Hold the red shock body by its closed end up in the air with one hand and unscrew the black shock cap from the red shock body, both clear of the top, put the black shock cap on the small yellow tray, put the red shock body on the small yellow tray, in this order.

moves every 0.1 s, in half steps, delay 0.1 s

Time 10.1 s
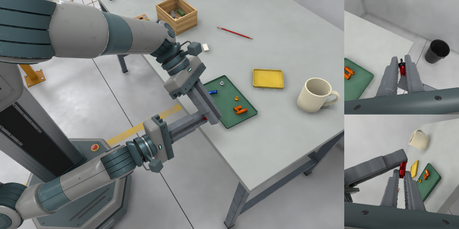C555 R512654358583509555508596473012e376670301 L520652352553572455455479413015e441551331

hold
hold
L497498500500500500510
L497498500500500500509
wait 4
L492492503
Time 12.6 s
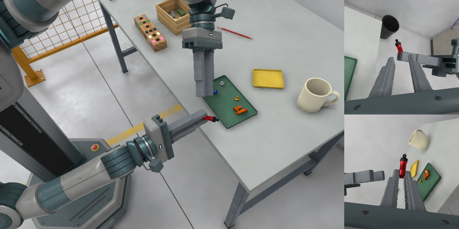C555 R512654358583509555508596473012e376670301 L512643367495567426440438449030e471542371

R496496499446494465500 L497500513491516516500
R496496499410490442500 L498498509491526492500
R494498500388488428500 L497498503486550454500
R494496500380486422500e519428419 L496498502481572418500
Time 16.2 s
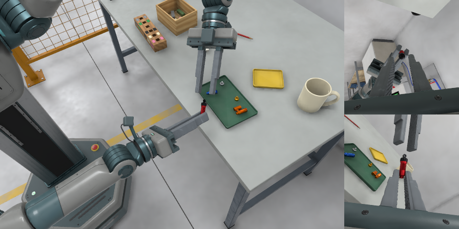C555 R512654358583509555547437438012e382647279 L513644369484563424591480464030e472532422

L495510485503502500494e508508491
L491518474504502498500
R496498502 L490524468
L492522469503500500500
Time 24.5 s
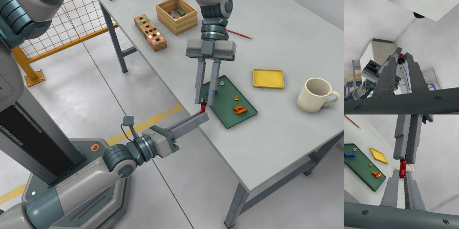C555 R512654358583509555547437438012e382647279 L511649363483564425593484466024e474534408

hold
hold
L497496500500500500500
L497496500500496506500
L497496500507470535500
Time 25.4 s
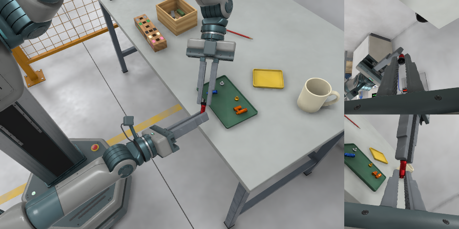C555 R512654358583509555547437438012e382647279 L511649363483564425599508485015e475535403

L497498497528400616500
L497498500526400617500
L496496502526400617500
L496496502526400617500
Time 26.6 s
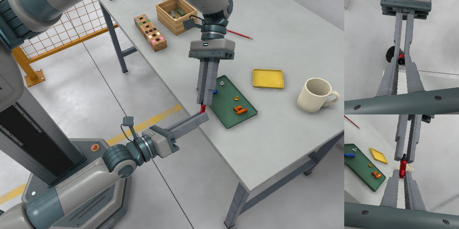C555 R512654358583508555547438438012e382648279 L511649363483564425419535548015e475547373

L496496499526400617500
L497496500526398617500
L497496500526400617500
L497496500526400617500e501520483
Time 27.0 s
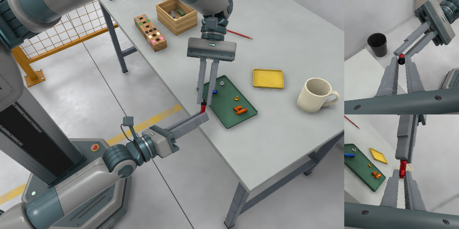C555 R512654358583508555547438438012e381647279 L511649363483564425404473499015e475550370

L497496500525400616500e502512491
L497496500526400614500e501504498
L497496500526402614500
L497496500526402614500
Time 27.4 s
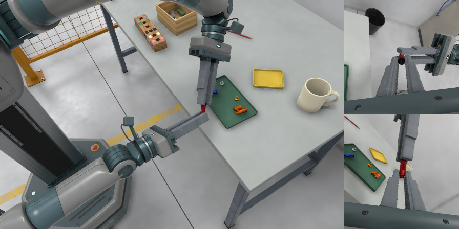C555 R512654358583508555547438438012e381648279 L511648363483564425449429451015e475550369

L497498500526404611500e502514488
L497498500521422589500
L497496500513446561510
L497496500508470533509
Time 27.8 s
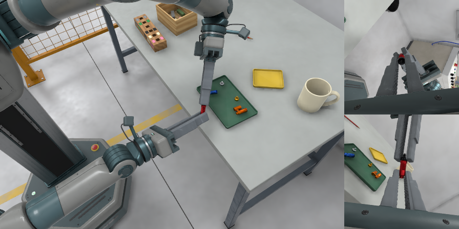C555 R512654358583508555547438438012e382648279 L511649363483564425513426434015e475552367

hold
hold
hold
hold
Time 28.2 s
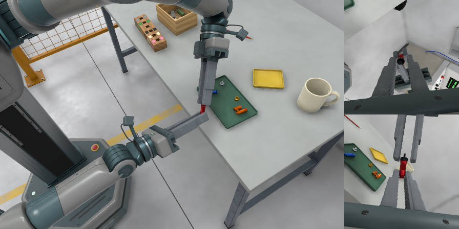C555 R512654358583509555547437438012e382647279 L511648363484564425532432434024e474552367

hold
L497498500492530467500
L497498500483560430500
L497498500478586400500
L496498502475596387500e503488518
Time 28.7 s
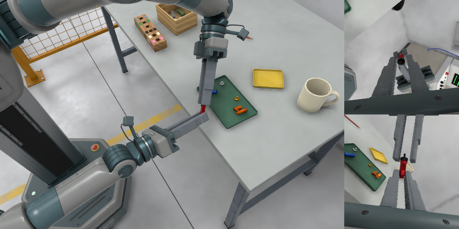C555 R512654358583509555547437438012e382647279 L511648363483564425517427434024e475552367

L496496502474600383500
L494496500474602383500
L496498502472602382500
L497498500472602382500e503488524
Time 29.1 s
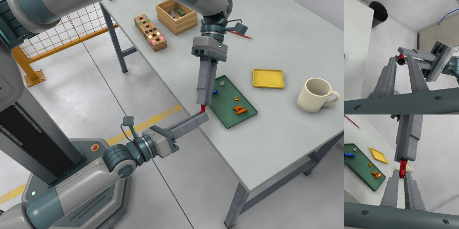C555 R512654358583509555547437438012e382647279 L511648363484564425442433455024e475549370

L497496500473602380500
L497496500473602380500
L497496500475602381500
L497498500475602381500e504486529
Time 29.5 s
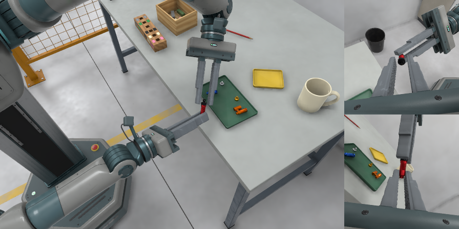C555 R512654358583509555547437438012e382647279 L511648363484564425402482506024e475547373

L497498500475602381500
L497498500473602380500
L497496500473604380500
L497498500473602380500e504486535
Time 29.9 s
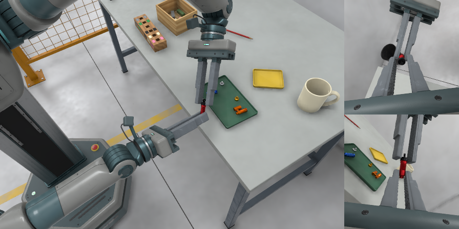C555 R512654358583509555547437438012e382647279 L511649363484564425427543553024e475544378

L497496500475602381500
L497498500475602381500e503484542
L496496502475602381500
L496496502475602381500
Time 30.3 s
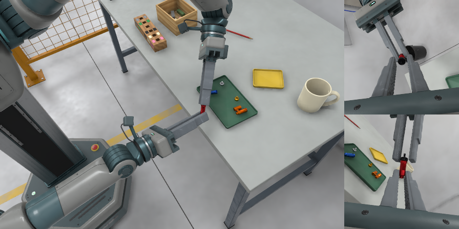C555 R512654358583509555547437438012e382647279 L511649363484564425500576565024e475541383

L497496500473602380500
L497498500473602380500e504486554
L497498500473602380500
L497498500475602381500
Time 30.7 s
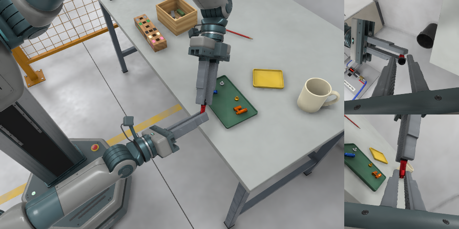C555 R512654358583509555547437438012e382647279 L511649363484564425573559534024e475538391

L497496500475602381500e502488565
L497496500475598387500
L497496500482572416500
L496498502489544448500
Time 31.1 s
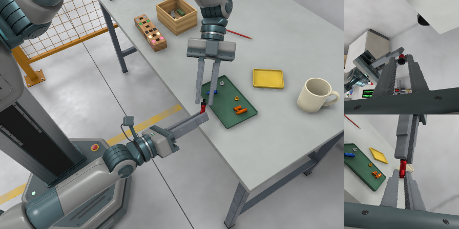C555 R512654358583509555547437438012e382647279 L511649363484564425598503481024e475535401

hold
L496498499499506492476
hold
L497496500500500500500
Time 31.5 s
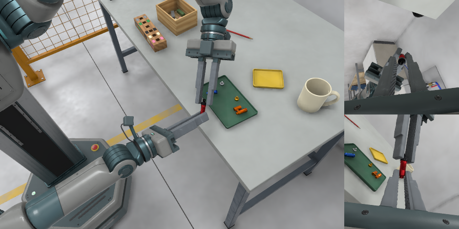C555 R512654358583509555547437438012e382647279 L511649363484564425591481463015e474534404

L497496500
L497496500500496506500
L497498500507470535500
L497498500515442568500
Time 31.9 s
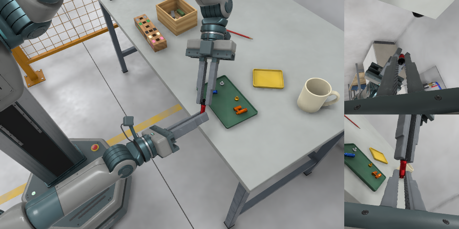C555 R512654358583509555547437438012e382647279 L511649364483564425591481464015e474534404

L496498499522418595500
L496496499526406609500e504530406
L496496499526402614500
L497496500528400616500
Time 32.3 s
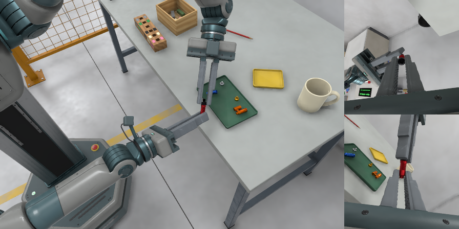C555 R512654358583509555547437438012e382647279 L511649364483564425597522498015e475536396

L497498500526400617500
L497498500526400617500
L497498500526398617500
L497496500528400616500
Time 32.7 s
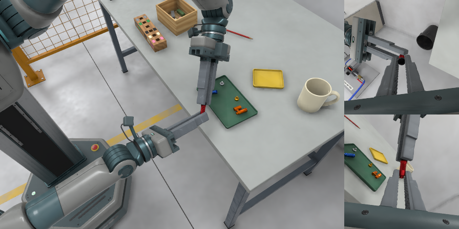C555 R512654358583509555547438438012e382647279 L511649363483564425555569547015e475540385

L497498500528400616500e502524460
L497498500528400616500
L497498500526398617500
L497498500526398617500
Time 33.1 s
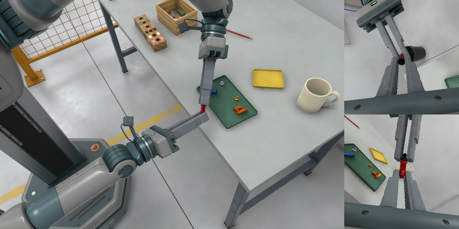C555 R512654358583508555547438438012e382647279 L511648363483564425478571567015e475543378

L497498500526398617500
L497496500526400617500e501522474
L497498500526400617500
L497498500526400617500
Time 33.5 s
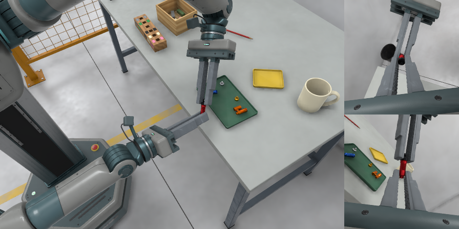C555 R512654358583509555547438438012e382647279 L511648363484564425414528543015e475547373

L496498502526400617500
L496496502526400617500e503520479
L496498502526400617500
L497496500526400617500e503512490
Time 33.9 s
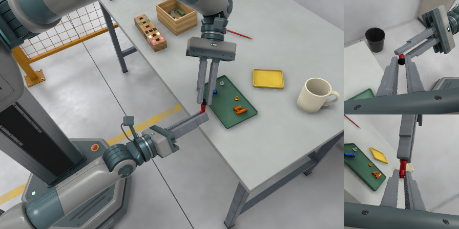C555 R512654358583509555547437438012e382647279 L511648364483564425410459485015e475550369

L497498500528400616500e503508497
L497498500526402614500
L497498500526402614500
L496496502526404611500
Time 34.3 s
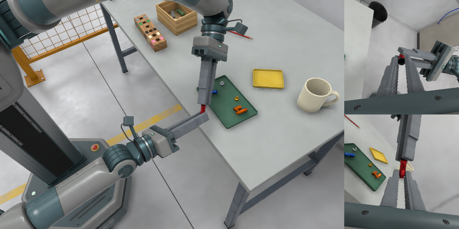C555 R512654358583509555547437438012e382647279 L511648364483564425458427446015e475550369

L497496500520422591500
L496496499515446563510
L496498499508470533509
Le502502501
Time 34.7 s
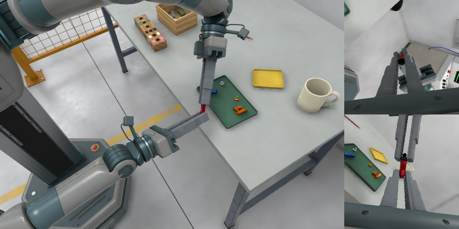C555 R512654358583509555547437438012e382647279 L511648364483564425524429434023e475552367

hold
hold
hold
L497496500
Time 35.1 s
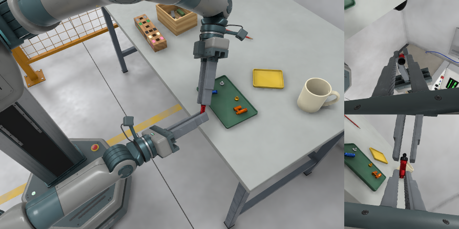C555 R512654358583509555547437438012e382647279 L511649363484564425533432434024e474552367

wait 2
L497496500493530465500
L497498500483560430500
L497498500476586401500
L497498500474596389500e504490520
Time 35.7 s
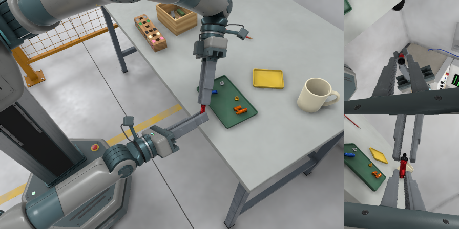C555 R512654358583509555547437438012e382647279 L511648363484565425516427433024e474551367

L497496500474600383500
L497496500475602381500
L496498502473602380500
L497498500473602380500e503488524
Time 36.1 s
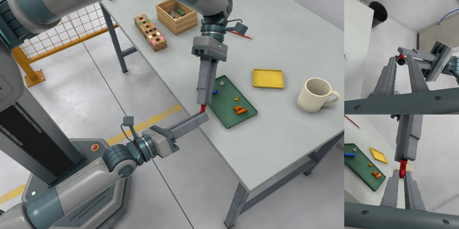C555 R512654358583509555547437438012e382647279 L511648363484564425442432455024e475549370

L497498500472602382500
L497498500475602381500
L496496502475602381500
L497496500475602381500e502484528
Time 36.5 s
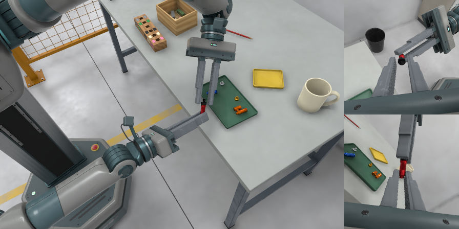C555 R512654358583509555547437438012e382647279 L511649364484564425402481506024e475547374

L497496500473602380500
L497498500473604380500
L497498500473604380500
L496498502475602381500e503484537
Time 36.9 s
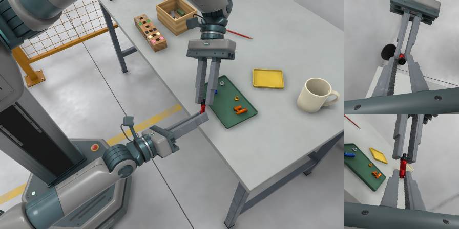C555 R512654358583509555547437438012e382647279 L511648363484564425427543553024e475544378

L497496500475602381500
L497496500475602381500
L497496500475602381500
L497498500475602381500e504484548
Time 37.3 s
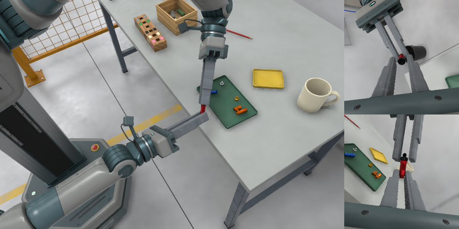C555 R512654358583509555547437438012e382647279 L511648364484564425500576565024e475540384

L497498500473602380500
L496498502473602380500
L496496502473602380500
L497496500475602381500e503488561
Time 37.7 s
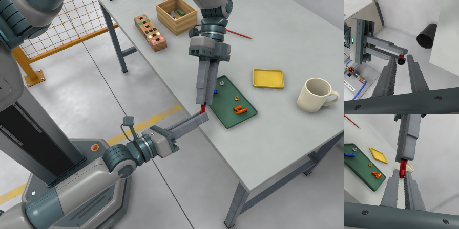C555 R512654358583509555547437438012e382647279 L511649364484564425580553528024e475537394

L497496500475602381500
L497496500475598387500
L497496500482572416500
L497496500489544448500
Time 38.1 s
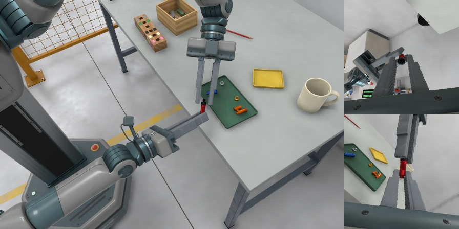C555 R512654358583509555547437438012e382647279 L511648364484564425598503481024e475535401

hold
L496498499498506493476
hold
L497498500500500500500
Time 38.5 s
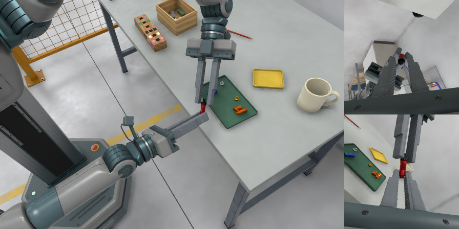C555 R512654358583509555547437438012e382647279 L511648364483564425591481463016e474534405

hold
L497498500502496504500
L497498500508470533500
L497498500515442568500
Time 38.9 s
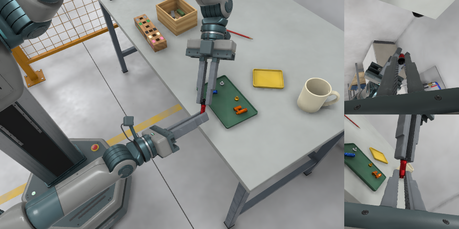C555 R512654358583509555547437438012e382647279 L511648364483564425592482464015e474534405

L497498500522418595500
L496498499524406610500e504530406
L497498500526402614500
L496498499528400616500
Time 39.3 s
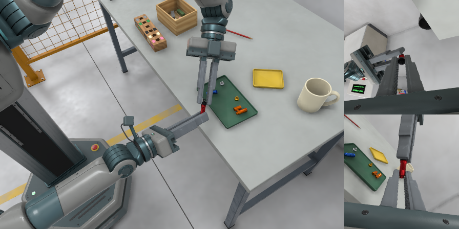C555 R512654358583509555548437438012e382647279 L511648364484564425595530505015e475536397

L496498499526400617500
L497498500526400617500
L497498500526400617500
L497498500526400617500
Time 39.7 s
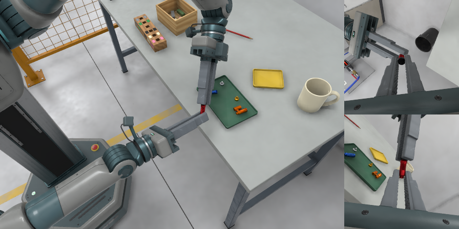C555 R512654358583509555547437438012e382647279 L511648364484564425546572552015e475540385

L497498500526400617500e502524460
L496498499526400617500
L496498499526400617500
L497498500526400617500
